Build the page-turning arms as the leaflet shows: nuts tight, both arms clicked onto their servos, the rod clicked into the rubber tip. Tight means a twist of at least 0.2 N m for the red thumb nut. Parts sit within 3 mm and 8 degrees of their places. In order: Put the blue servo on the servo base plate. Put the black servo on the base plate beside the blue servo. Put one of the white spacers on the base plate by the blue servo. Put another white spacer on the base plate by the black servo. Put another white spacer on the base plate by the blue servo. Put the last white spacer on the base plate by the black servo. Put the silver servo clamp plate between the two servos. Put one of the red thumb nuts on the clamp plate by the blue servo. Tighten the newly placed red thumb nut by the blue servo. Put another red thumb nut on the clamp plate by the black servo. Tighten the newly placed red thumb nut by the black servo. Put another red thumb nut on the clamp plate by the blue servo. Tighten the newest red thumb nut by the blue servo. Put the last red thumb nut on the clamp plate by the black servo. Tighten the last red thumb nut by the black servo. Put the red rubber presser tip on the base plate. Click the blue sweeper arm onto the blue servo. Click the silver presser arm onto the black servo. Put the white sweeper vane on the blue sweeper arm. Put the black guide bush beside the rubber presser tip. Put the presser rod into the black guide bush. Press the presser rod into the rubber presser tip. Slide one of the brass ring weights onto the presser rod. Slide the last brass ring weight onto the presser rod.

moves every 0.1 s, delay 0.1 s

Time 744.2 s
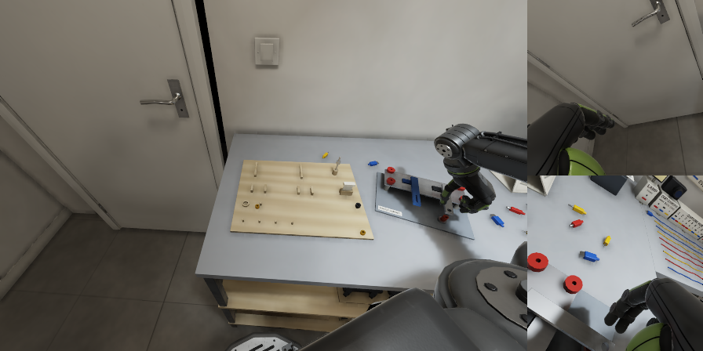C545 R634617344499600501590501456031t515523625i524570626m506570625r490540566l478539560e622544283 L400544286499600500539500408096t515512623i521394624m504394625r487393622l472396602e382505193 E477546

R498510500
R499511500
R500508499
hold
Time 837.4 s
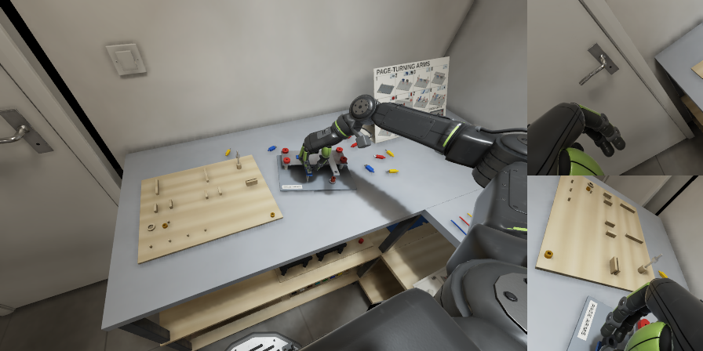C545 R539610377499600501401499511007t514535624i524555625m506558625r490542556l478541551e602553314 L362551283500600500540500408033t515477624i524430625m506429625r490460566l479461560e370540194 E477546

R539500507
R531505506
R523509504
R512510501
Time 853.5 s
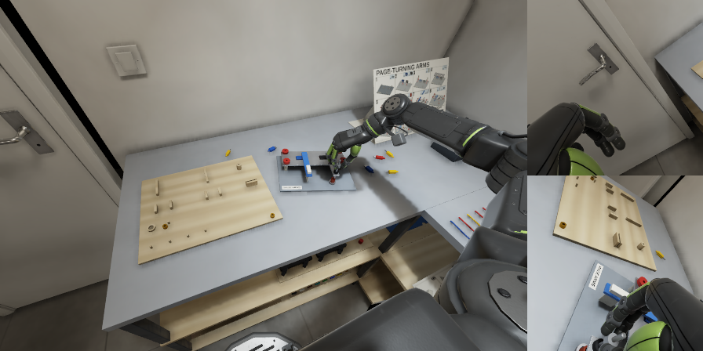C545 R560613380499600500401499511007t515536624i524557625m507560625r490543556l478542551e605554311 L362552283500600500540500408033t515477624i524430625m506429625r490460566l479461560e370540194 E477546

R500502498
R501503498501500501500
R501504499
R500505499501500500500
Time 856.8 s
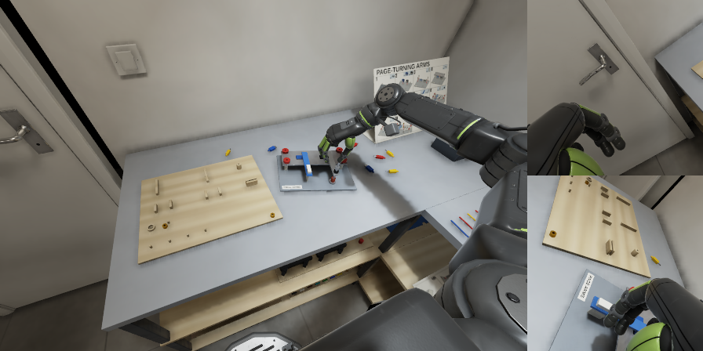C545 R554607382500600500401500511025t515527625i524567625m507567625r490540566l479539559e603552313 L362552283500600500540500408033t515477624i524430625m506429625r490460566l479461560e370540194 E477546

R500503499
R500505499
R500507499t500499500
R501511499
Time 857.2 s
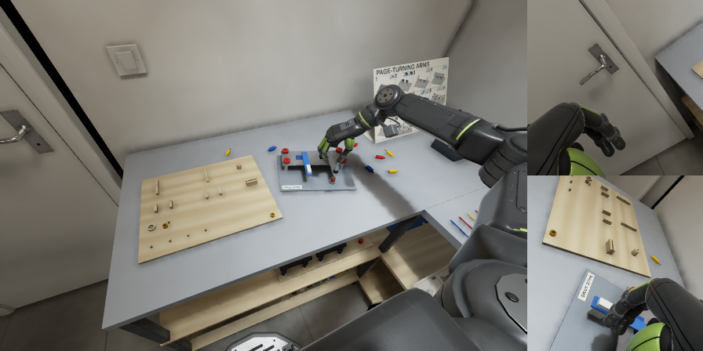C545 R554607382500600501401500511025t515527624i524567625m507567625r490540566l479539559e603553314 L362552283500600500540501408033t515477624i524430625m506429625r490460566l479461560e370540194 E477546

R501513499t500498500
R501512499
R501508499
R501500500t501497501
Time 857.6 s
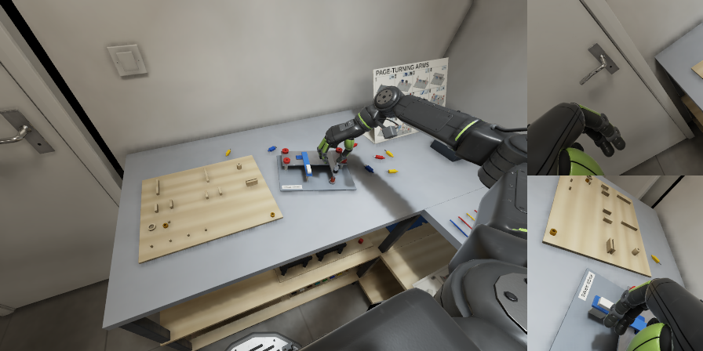C545 R554608383500600501401500511024t514528623i524567625m507567625r490540566l479539559e603553314 L362552283500600501540501408033t515477624i524430625m506429625r490460566l479461560e370540195 E477546

R501494500500500501500
R501491500t502498501
R501491499t501500500
R500494498t500501500
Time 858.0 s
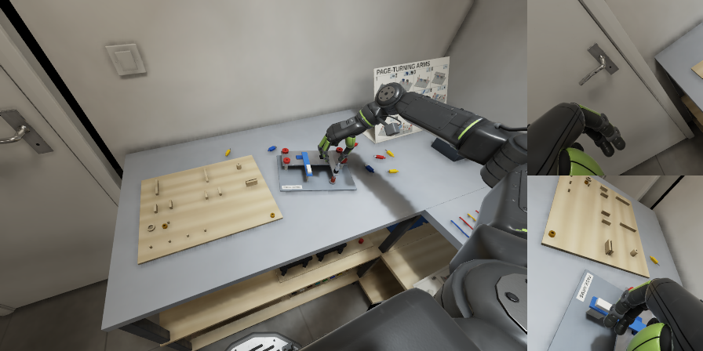C545 R554606382500600501401500511027t515525624i524567625m507567625r490540566l479539559e603552313 L362552283500600500540500408033t515477624i524430625m506429625r490460566l479461560e370540194 E477546

hold
hold
hold
R501486500
R501475499
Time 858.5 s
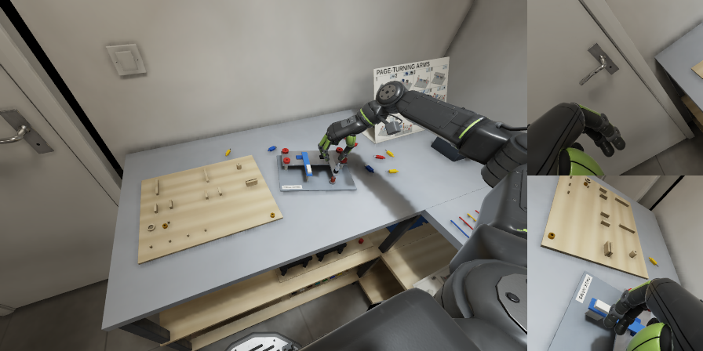C545 R554605382499600501401499511026t515526624i524567625m507567625r490540566l479539559e604552313 L362552283500600500540500408033t515477624i524430625m506429625r490460566l479461560e370540194 E477546

R500480499
hold
hold
hold
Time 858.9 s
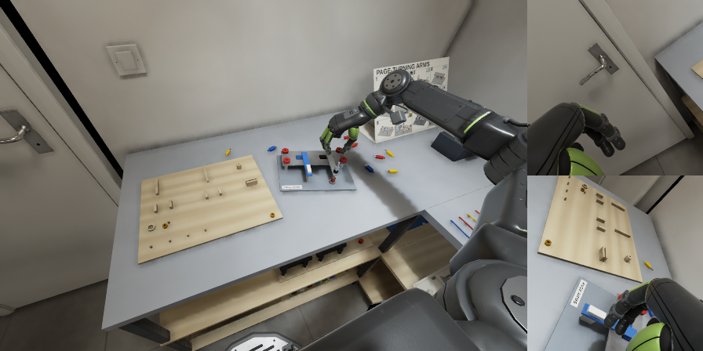C545 R554598382499600501401499511026t515526624i524567625m507567625r490540566l479539559e604551313 L362552283500600500540500408033t515477624i524430625m506429625r490460566l479461560e370540194 E477546

Rt500499501i500502501m500499500
Rt500491502i499511503m499492496
Rt499478502i497525502m498479478
Rt500468499i494529499m499478461
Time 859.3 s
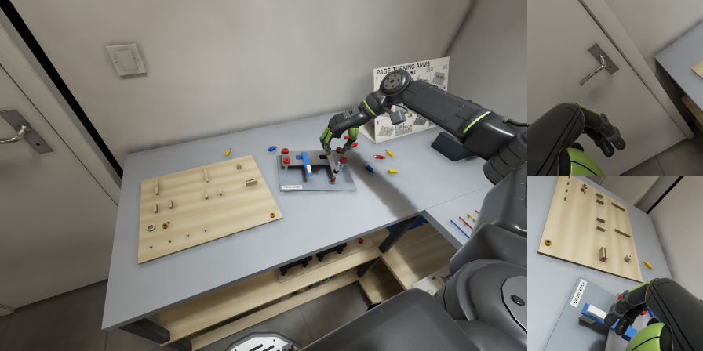C545 R554598382499600501401499511029t515524625i524571627m506565624r490540566l479539559e604551313 L362552283500600500540500408033t515477624i524430625m506429625r490460566l479461560e370540194 E477546

Rt500471497i495526496m498488460
Rm500497474
Ri498507498m501501490
Ri497502499m501499495
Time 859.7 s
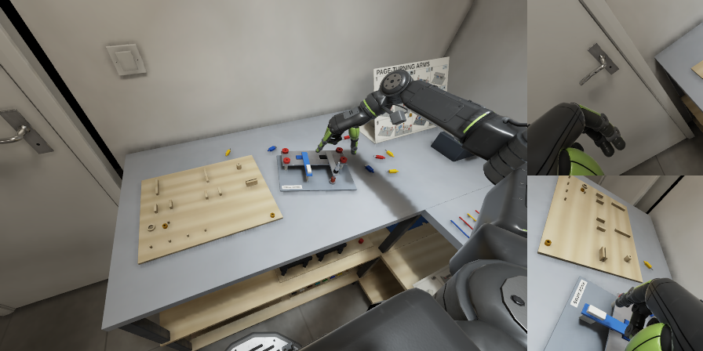C545 R554598382499600501401499511068t515491624i518604625m505545580r490540566l479539559e604551313 L362552283500600500540500408033t515477624i524430625m506429625r490460566l479461560e370540194 E477546

hold
R493502493t500508501i498496501
R481509484e505497496
R473513478t500514500i499489501e505498495
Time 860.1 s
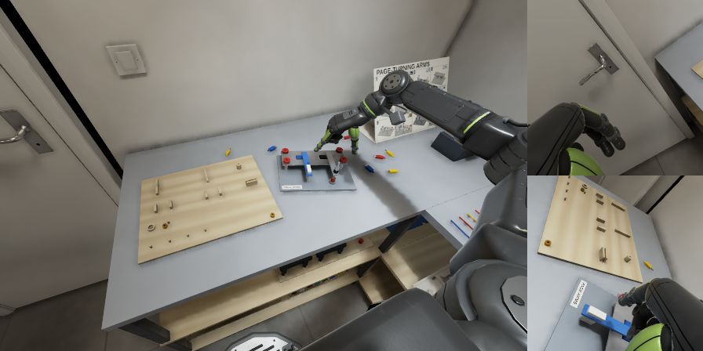C545 R553599381499600501401499511069t515490624i515605624m506544575r490540566l479539559e604551312 L362552283500600500540500408033t515477624i524430625m506429625r490460566l479461560e370540194 E477546

R472513478t500511497i500487498
R472514478t500511492i500488495
R470515476t500507492i500488487
R467516474t501510485i501488484
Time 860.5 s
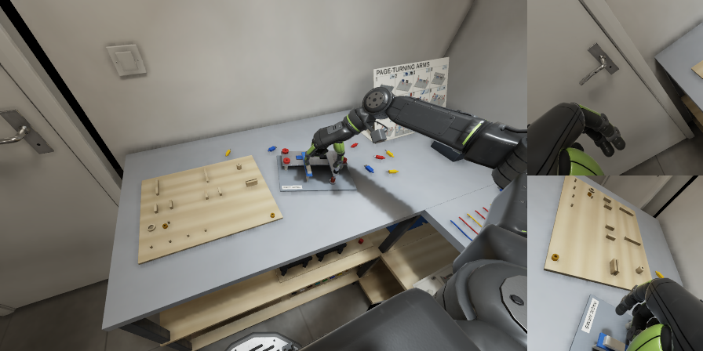C545 R541605372500600501401500511045t515506621i515589623m506544575r490540566l479539559e606551311 L362552283500600500540500408033t515477624i524430625m506429625r490460566l479461560e370540194 E477546

R464518472t501511489i501489488
R464518472t501513492i501490495
R465517473t501510497i501491499
R468516475t501504499i501495500
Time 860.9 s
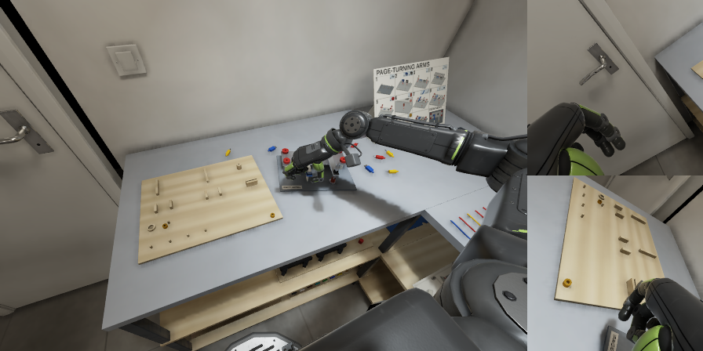C545 R524614359500600501401500511022t516521607i516573608m506544575r490540566l479539559e604554312 L362552283500600500540500408033t515477624i524430625m506429625r490460566l479461560e370540194 E477546

R471514477t500504500i500497500e491502509
R472514478t500500499i501496498m500500499r500500499
R471514478t499499500i500497500r499500500
R477517481t500502500
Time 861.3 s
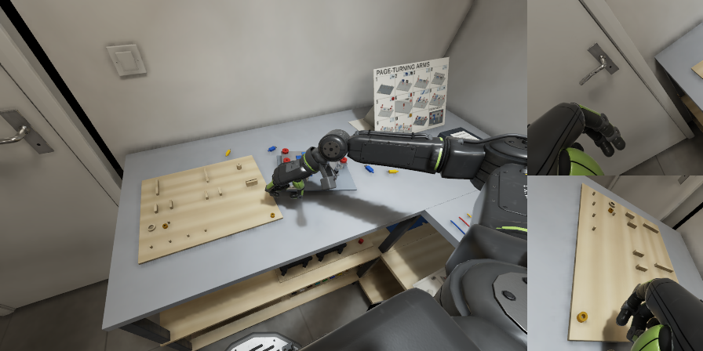C545 R512620351500600501401500511015t517525607i517568608m506543574r490540566l479539559e600555316 L362552283500600500540500408033t515477624i524430625m506429625r490460566l479461560e370540194 E477546

R488520489t500501500i500498500
R497517495t501509497i502491496m500500498r500500498l500500498
R500508499t500502499i500497499m500500501r501500500l501500500
Rt501506498i501495498m500500499r500500498l501500499
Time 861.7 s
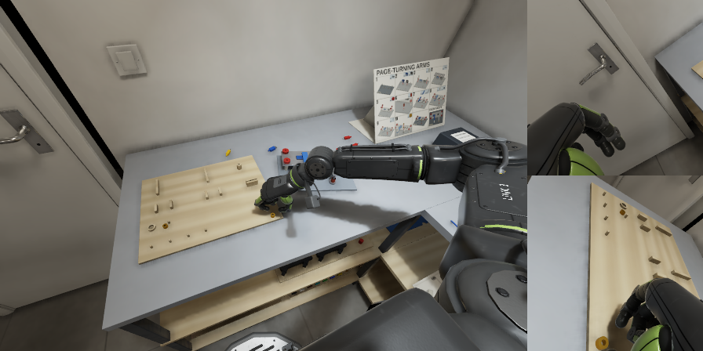C545 R505628345500600501401500511011t517527606i518564607m506543573r490540565l478539559e597559319 L362552283500600500540500408033t515477624i524430625m506429625r490460566l479461560e370540194 E477546

Rt500498502i499505502m500500502r500500501l500500501
Rr500500501l500500501
R501503500499500500500
R501511500
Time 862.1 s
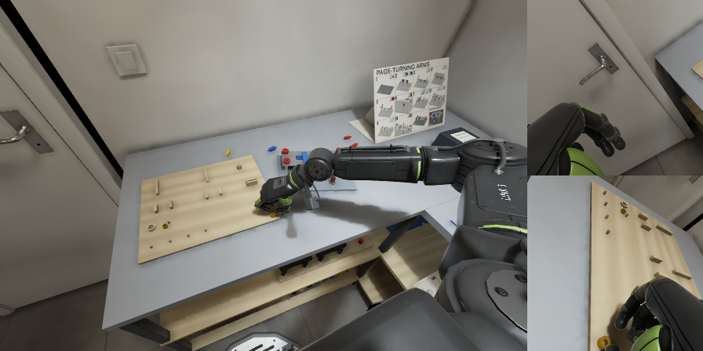C545 R505629345500600501401500511009t517529606i518564607m506543574r490540565l479539559e596559319 L362552283500600500540500408033t515477624i524430625m506429625r490460566l479461560e370540194 E477546

R501515500499499501500
R501513499
R501507499
R501503499
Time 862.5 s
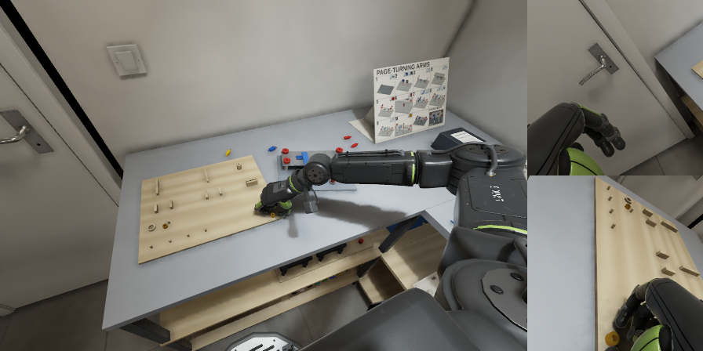C545 R505635346499600499401499511011t517528607i518566607m506543575r490540566l479539560e595561319 L362552283500600500540500408033t515477624i524430625m506429625r490460566l479461560e370540194 E477546

hold
hold
Rt500505500i500495501
hold
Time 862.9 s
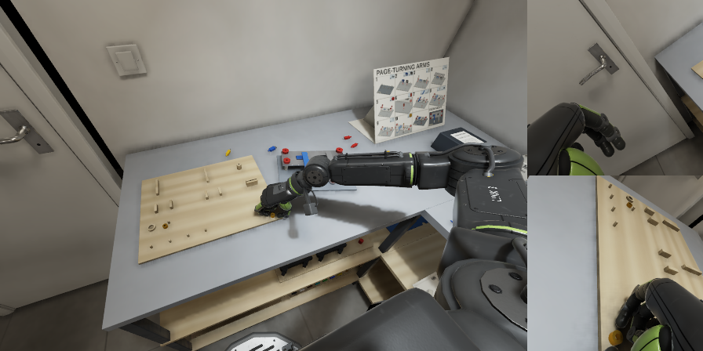C545 R505636346499600499401499511011t517528607i518566608m506543575r490540566l479539560e595562319 L362552283500600500540500408033t515477624i524430625m506429625r490460566l479461560e370540194 E477546

Ri500495500
Ri501494500
Rt500501500i501494500
Rt500501500i501494500
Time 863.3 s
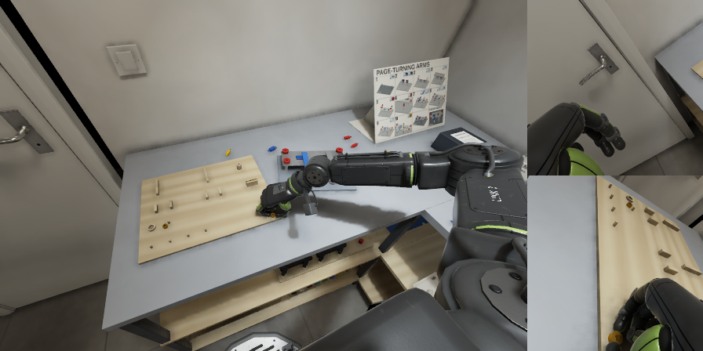C545 R505636346499600499401499511003t517533607i518560609m506543574r490540566l479539560e595562319 L362552283500600500540500408033t515477624i524430625m506429625r490460566l479461560e370540194 E477546

Rt500499499i500499498m500500499
Rt501501498i500499497m500500497r500500497l500500498
Rt501504498i500496498
Rm500500497r500500497l501500497
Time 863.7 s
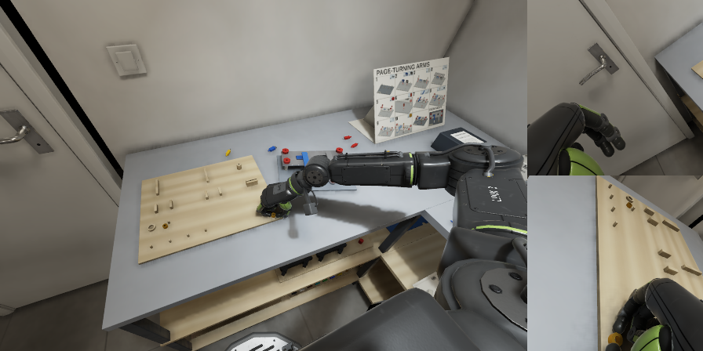C545 R505636346499600499401499510003t517532606i518558607m506543573r490540565l479539559e595562319 L362552283500600500540500408033t515477624i524430625m506429625r490460566l479461560e370540194 E477546

Rm500500497r500500497
Rm500500497l501500498
Rm500500497r500501498l500500498
Ri501496498r500501498l500501498
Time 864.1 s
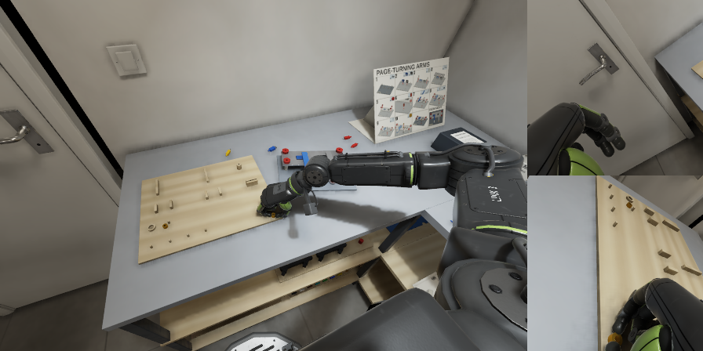C545 R505635346499600499401499510002t518533606i518557609m506543568r490540561l479539556e595562319 L362552283500600500540500408033t515477624i524430625m506429625r490460566l479461560e370540194 E477546

Rm500501498
R501499500
R502499500
hold
hold
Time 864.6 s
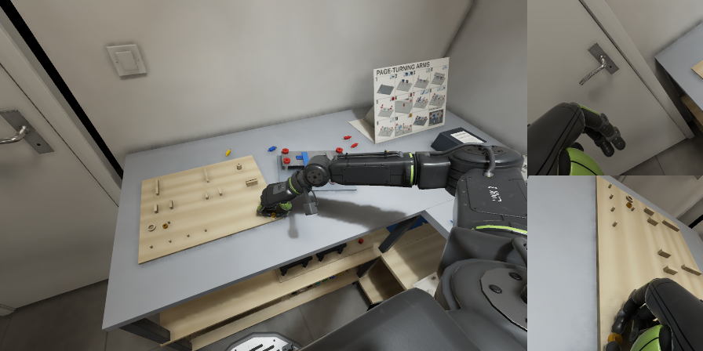C545 R505635346499600499401499510002t518533606i519558609m506544567r490541560l479540554e595562319 L362552283500600500540500408033t515477624i524430625m506429625r490460566l479461560e370540194 E477546

hold
R501496499
R501492499
R500489500
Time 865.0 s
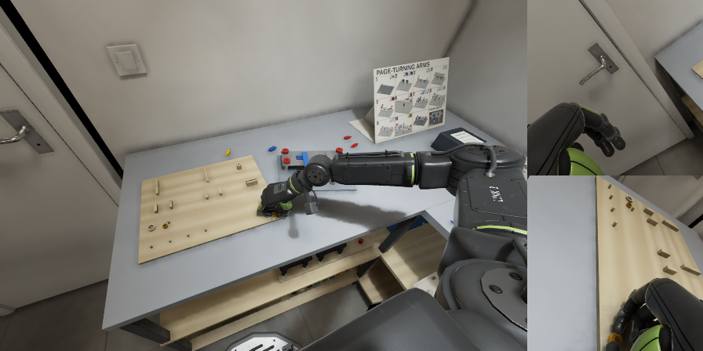C545 R506635346499600499401499510002t518533606i519558609m506544567r490541560l479540554e595562319 L362552283500600500540500408033t515477624i524430625m506429625r490460566l479461560e370540194 E477546

R501489500
R505486502
R511482506500500499500
R521482513499500499500
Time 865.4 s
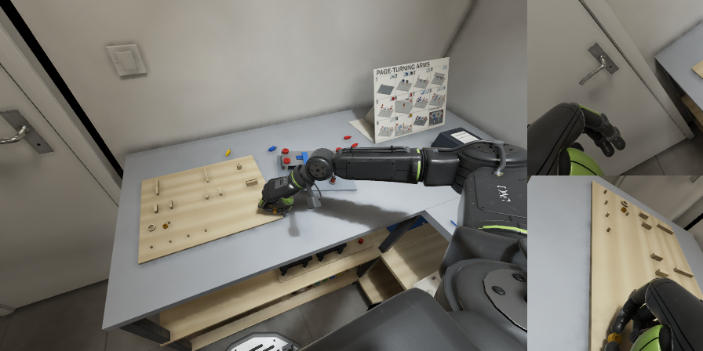C545 R507629347499600499401499511002t518533606i519558609m506544567r490541560l479540554e597560318 L362552283500600500540500408033t515477624i524430625m506429625r490460566l479461560e370540194 E477546

R530484519498500499500
R533484522
R534484523499500499500e510490492
R537483524499500498500
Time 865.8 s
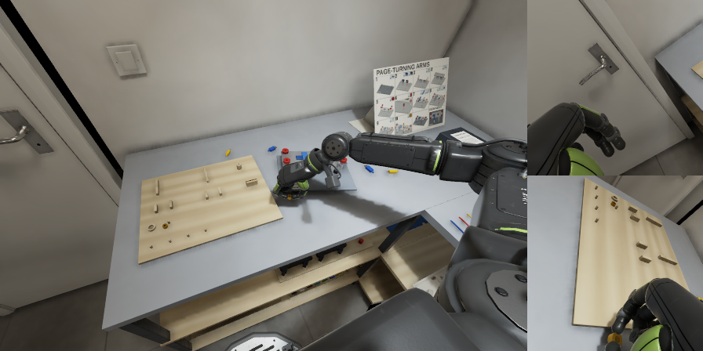C545 R519622355500600498401501511002t518533606i519558609m506544567r490541560l479540554e601557315 L362552283500600500540500408033t515477624i524430625m506429625r490460566l479461560e370540194 E477546

R540481526498500498500
R542480527
R543480527499500499500
R540482526498500498500
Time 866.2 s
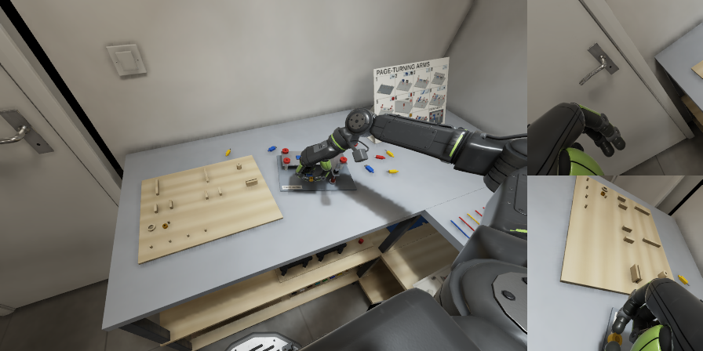C545 R537614367502600496401503510002t518533606i519558609m506544567r490541560l479540554e605553312 L362552283500600500540500408033t515477624i524430625m506429625r490460566l479461560e370540194 E477546

R536483524
R533484522499500498500
R532486520499501498500
R526493517e493496508
